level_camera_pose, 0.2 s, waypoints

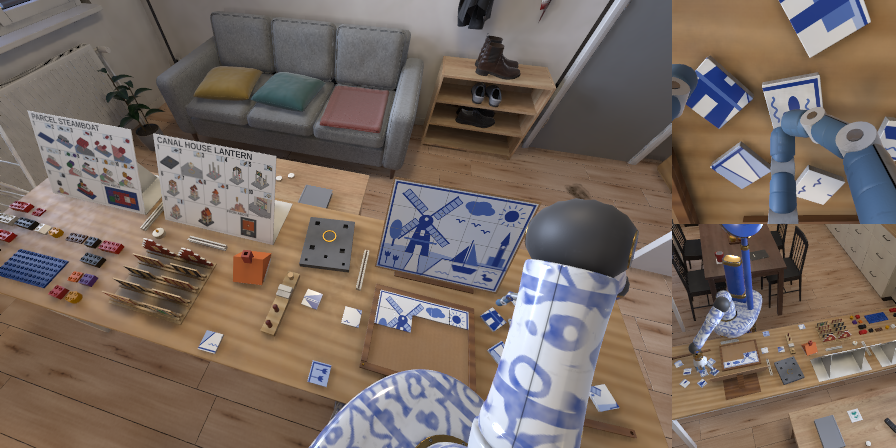R 508 736 222, 0 100 1, 72 1 -69, 42, tips 0 -71 147, 6 3 146, -8 4 146. Base. Head 45 54. Camera 790, 0 81 59, 100 0 0
R627684306500600501572501431042t500500500i500500500m500500500 B500500500 E500500

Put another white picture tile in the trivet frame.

R639682308499600501593501464040t500499500i498499498m502500499 B500499500 E499500
